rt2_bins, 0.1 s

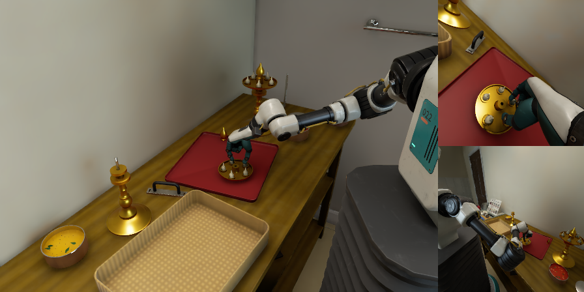R 397 -460 57, 1 3 -100, 93 -37 0, 19, tips 15 23 124, 15 70 126, 6 44 75, -10 40 66, -22 39 60. Base. Camera 423 505 728, 4 -84 -54, -100 -3 -2

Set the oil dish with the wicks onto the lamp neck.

0 130 130 126 128 128 128 205 128 128 128 128 128 128 128 128 128 128 128 128 128 128 128 128 128 128
